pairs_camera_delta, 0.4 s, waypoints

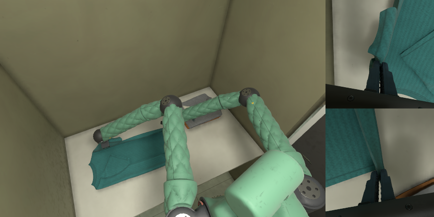R 69 144 1576, -9 34 94, -33 -90 29, 6. L -404 240 1402, -9 34 94, 33 90 -29, 4. Base. Camera 1404, -2 -61 -79

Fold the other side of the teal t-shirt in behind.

R: position x=+7 y=+19 z=-8 rotation rx=+4.7 ry=-1.6 rz=+1.1 grip=+1 | L: position x=+20 y=+56 z=-14 rotation rx=+4.5 ry=-1.4 rz=+0.9 grip=-3 | base forward=+0 left=+0 turn_left=+0.0
